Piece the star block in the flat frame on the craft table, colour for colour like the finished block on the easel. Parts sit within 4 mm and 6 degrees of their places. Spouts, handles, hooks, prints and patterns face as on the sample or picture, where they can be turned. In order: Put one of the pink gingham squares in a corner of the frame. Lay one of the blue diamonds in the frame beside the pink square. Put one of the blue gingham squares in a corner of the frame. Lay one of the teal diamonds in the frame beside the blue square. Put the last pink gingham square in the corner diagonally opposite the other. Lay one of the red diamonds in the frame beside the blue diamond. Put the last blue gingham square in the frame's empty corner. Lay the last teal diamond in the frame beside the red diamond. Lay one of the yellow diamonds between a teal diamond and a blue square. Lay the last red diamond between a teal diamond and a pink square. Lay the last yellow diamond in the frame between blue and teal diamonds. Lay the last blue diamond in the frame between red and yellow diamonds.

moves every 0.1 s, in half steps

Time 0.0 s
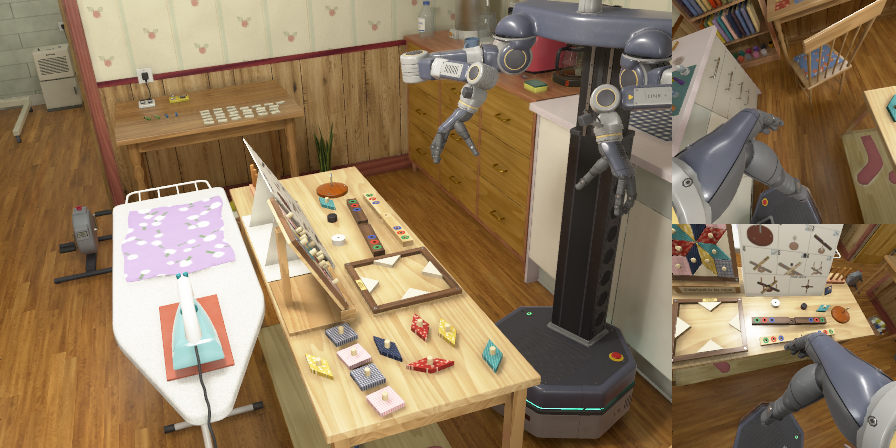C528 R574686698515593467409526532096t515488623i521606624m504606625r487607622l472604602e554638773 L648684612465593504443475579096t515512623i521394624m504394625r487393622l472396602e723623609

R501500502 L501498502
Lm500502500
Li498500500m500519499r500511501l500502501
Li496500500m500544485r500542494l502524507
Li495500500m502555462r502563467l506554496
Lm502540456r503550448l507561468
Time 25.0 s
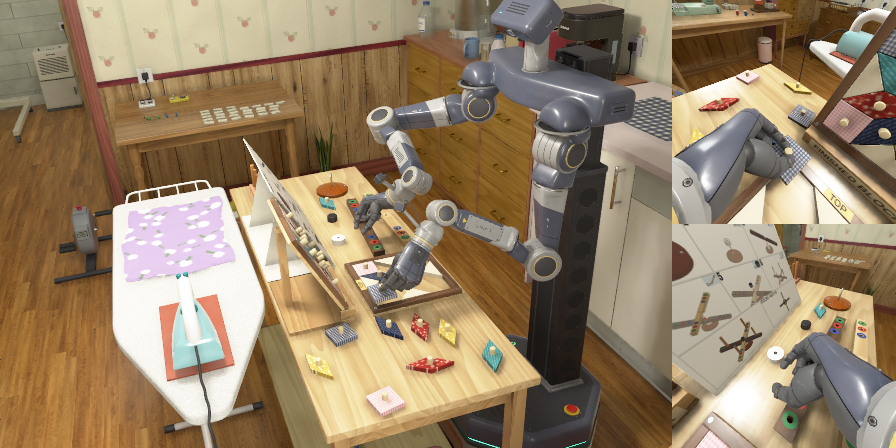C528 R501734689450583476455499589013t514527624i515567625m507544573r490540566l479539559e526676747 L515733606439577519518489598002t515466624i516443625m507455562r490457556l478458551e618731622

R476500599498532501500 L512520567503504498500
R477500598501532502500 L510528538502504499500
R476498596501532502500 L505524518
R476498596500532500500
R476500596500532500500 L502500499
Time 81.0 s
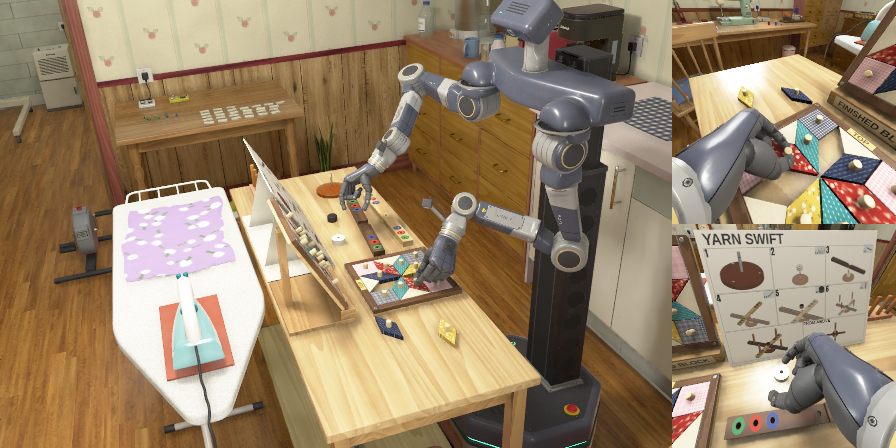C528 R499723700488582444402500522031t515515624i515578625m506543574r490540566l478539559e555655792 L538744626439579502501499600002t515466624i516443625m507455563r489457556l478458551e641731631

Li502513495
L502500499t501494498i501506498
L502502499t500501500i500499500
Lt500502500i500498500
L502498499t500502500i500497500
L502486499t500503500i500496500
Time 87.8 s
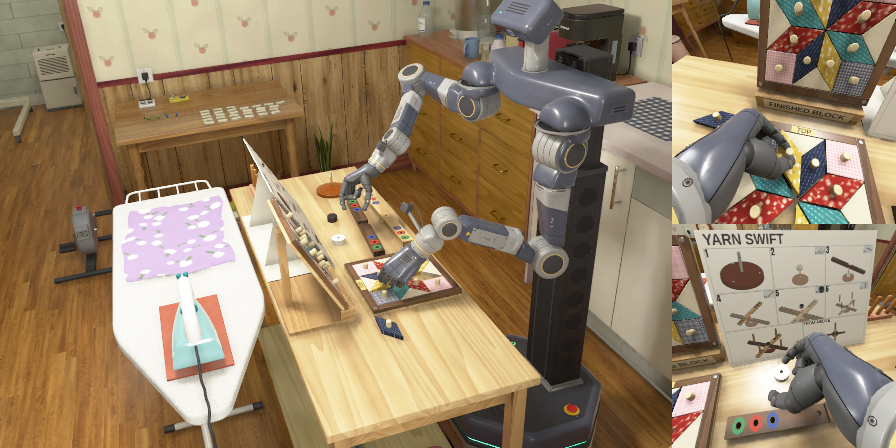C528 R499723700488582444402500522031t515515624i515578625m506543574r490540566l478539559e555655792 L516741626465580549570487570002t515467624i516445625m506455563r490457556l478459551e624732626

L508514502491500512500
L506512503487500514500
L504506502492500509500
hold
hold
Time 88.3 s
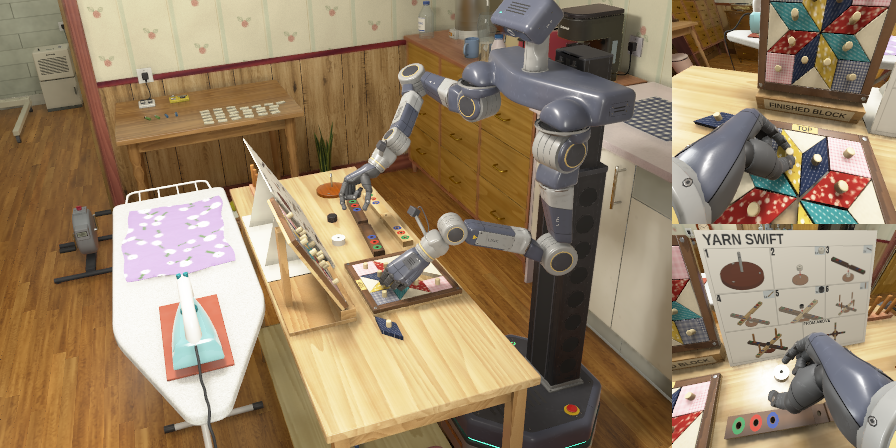C528 R499723700488582444402500522031t515515624i515578625m506543574r490540566l478539559e555655792 L517744627458580543571498571002t515467625i516445625m507455563r490457556l478459551e631732629

Lt501490497i502509497
L503500501t500497499i500503499
Lt500501500i500499500
Lt500502500i500498500
L502494499t500503500i500497500
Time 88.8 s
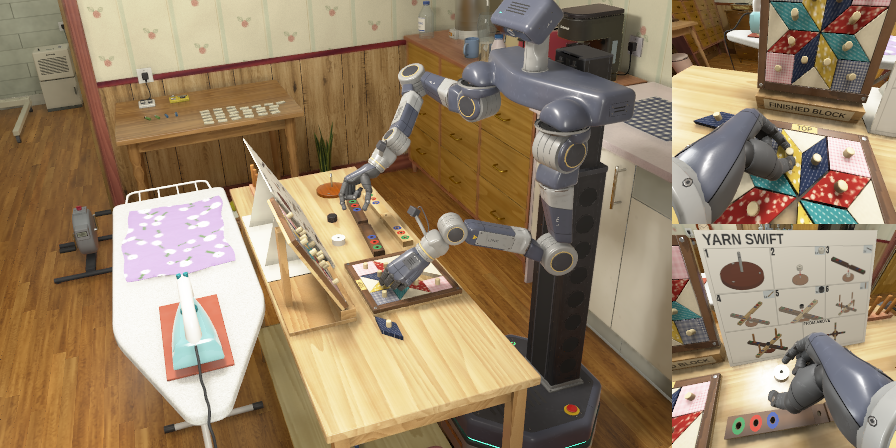C528 R499723700488582444402500522031t515515624i515578625m506543574r490540566l478539559e555655792 L517744627458580543570498571005t515469625i516443626m507455563r490457556l478459551e631732629

L502474495t500504500i499495500m500500501r500500501
L504456482t500506500i499492500m500502504r500502503l501502503
L509458447501500502500t500502500m500501507r500502506l501502505
L512468412502502503500m500500505r500501504l500501504
L515484397m500500503l500500502
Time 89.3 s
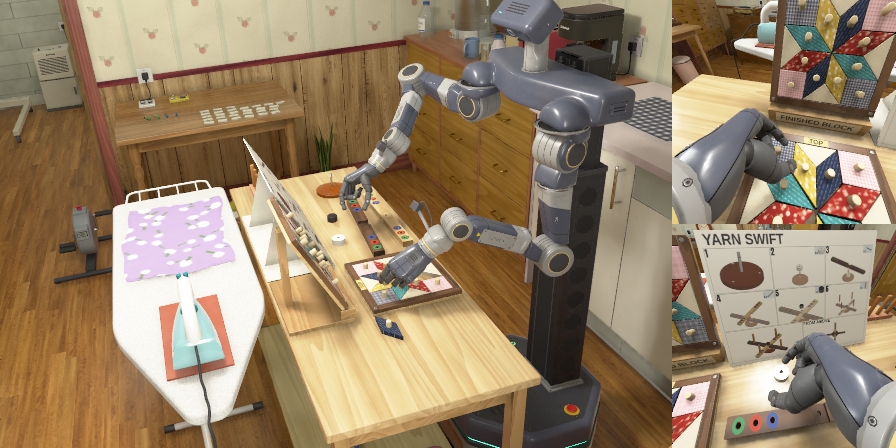C528 R499723700488582444402500522031t515515624i515578625m506543574r490540566l478539559e555655792 L518735616458579544571499571013t515474625i515434626m507457569r490459561l479461555e627732627

L515494393499502503500m500500502r500500502l500500502
L515498393499502503500m500500502
L516500394501502502500m500500502r500500502
L513504398501502502500m500500502r500500502l500500502
L510508412499502503500m500500502
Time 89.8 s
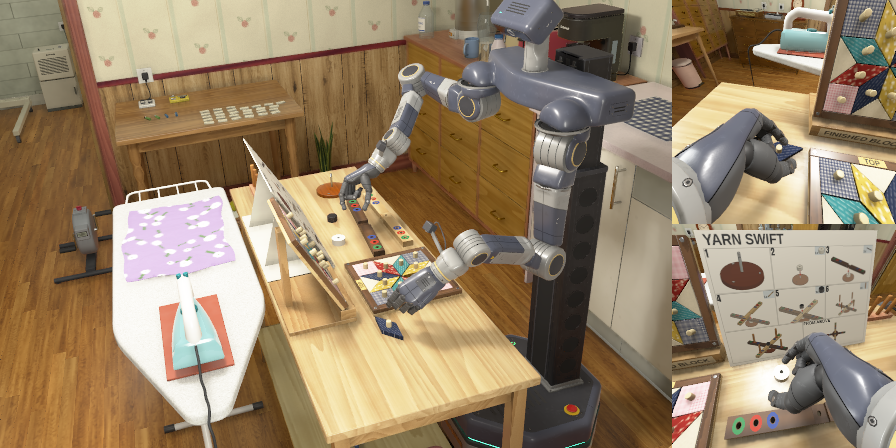C528 R499723700488582444402500522031t515515624i515578625m506543574r490540566l478539559e555655792 L521735587457578546572500569013t515473625i515434626m507457572r490459564l478461558e620731621

L501518444m500500502r500500502
L492522474501500502500m499500502l501500501
L495514491
hold
L503500501
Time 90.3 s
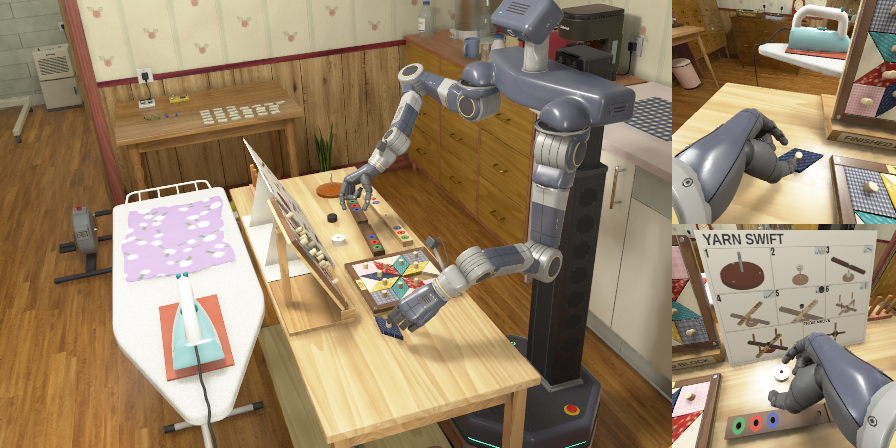C528 R499723700488582444402500522031t515515624i515578625m506543574r490540566l478539559e555655792 L520739579457577546573500568013t515473625i515434626m506457574r490459566l479461559e617730619

hold
hold
hold
L497508506
L489520513499500498500
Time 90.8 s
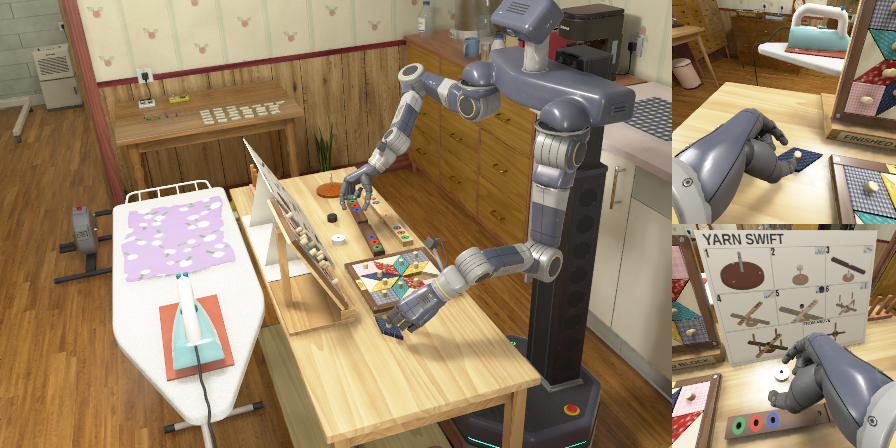C528 R499723700488582444402500522031t515515624i515578625m506543574r490540566l478539559e555655792 L520741580457578546573500568013t515473625i515434626m506457574r490459566l479461559e617731619

L487528517
L487526517t500498500i499502500
L489520513t500494500i500506500
L495510507
Lt500494500i501507500
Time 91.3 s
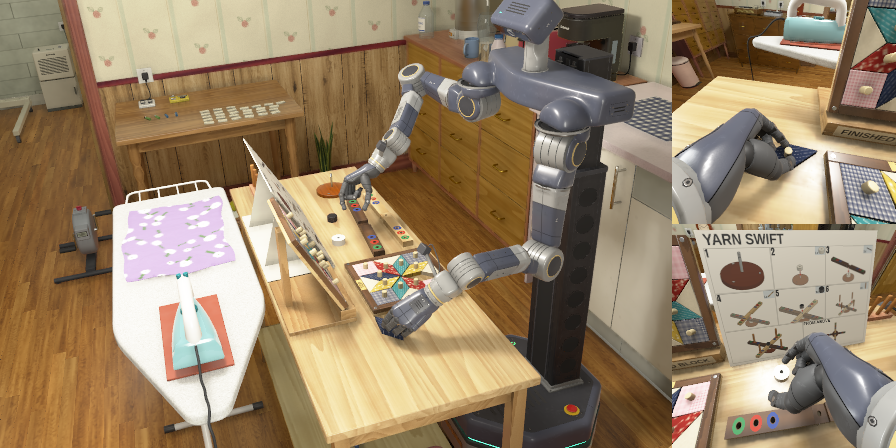C528 R499723700488582444402500522031t515515624i515578625m506543574r490540566l478539559e555655792 L516746583457578546573500568005t515468625i515439626m506457574r490459566l479461559e618731621

L502500499t500495500i501506500
Lt500495500i501506500
Lt501496498i501505498
L503486501t501491497i501510496m501500498r500500498l500500498
L501464502500498500500t501485495i502515494m501500497r500500497
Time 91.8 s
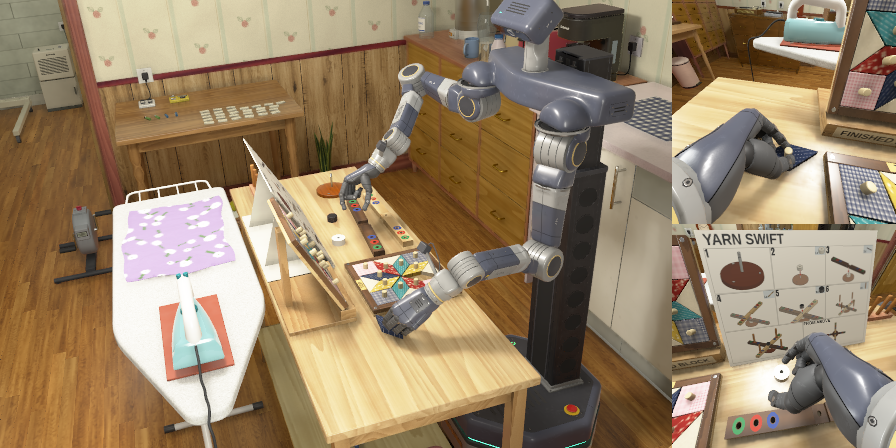C528 R499723700488582444402500522031t515515624i515578625m506543574r490540566l478539559e555655792 L517744583457578546573500569002t515466625i516443626m506457573r490459564l479461558e618731620

L507446517501488502500m500500497l501500497
L515438542502476503500t502485495i503515495m500500497r500500497
L524452567502468503500t502485495m500500497l501500498
L528474583503464505500m500500497r499500497l500500498
L530490589503464505500
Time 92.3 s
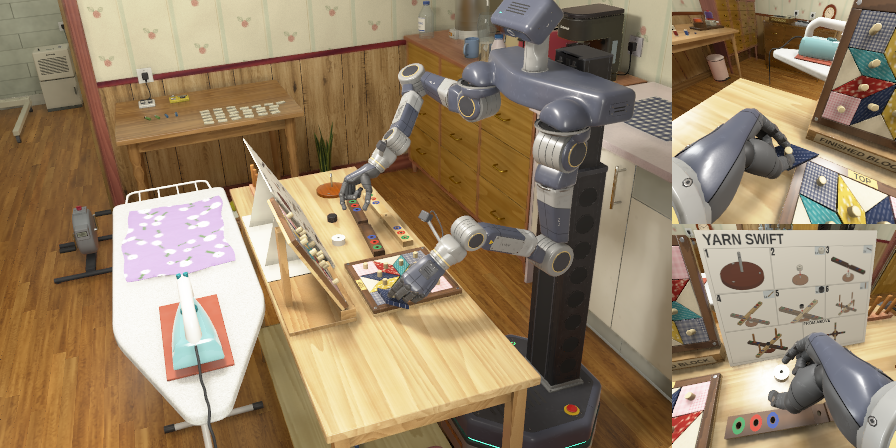C528 R499723700488582444402500522031t515515624i515578625m506543574r490540566l478539559e555655792 L521732599444576534552501585001t514465624i517443626m506457568r490459560l479461555e627732628

L530498589503464505500i501515494m500500497r500500497l500500498
L531502588503464505500
L536500588503464505500m500500497r500499497l500499498
L543500584503464505500
L550500580503464505500m500499498l500499499
